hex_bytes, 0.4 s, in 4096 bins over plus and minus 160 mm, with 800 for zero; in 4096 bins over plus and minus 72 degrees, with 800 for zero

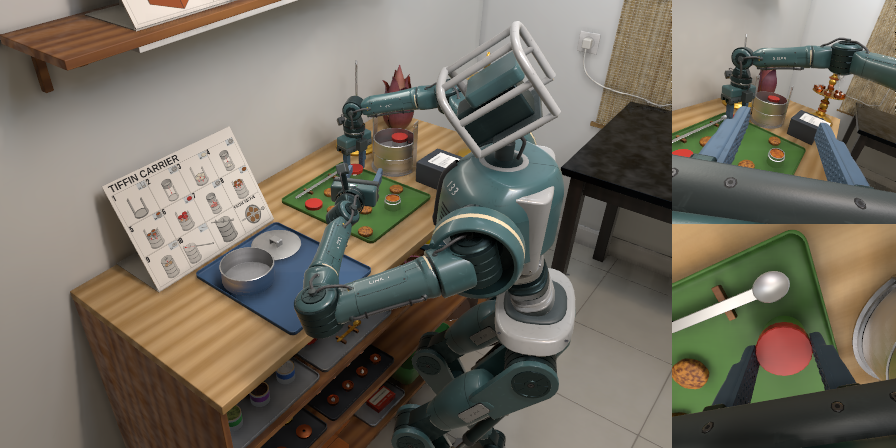R 34 1006 1768, 0 100 0, 74 0 67, 53. L 52 801 1381, 28 -1 96, 96 -1 -28, 68. Base. Camera 1050, -1 57 82, 100 3 0

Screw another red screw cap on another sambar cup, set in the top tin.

8007FF8048027FECCE9BC800800800800800800623800800800
